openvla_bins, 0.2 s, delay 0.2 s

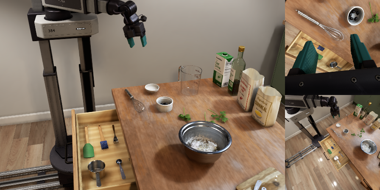R -23 -264 1500, 25 81 53, 90 1 -44, 60. Base. Camera 1009, 0 -86 -51

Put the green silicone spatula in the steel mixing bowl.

105 140 94 141 188 136 146 128 128 128
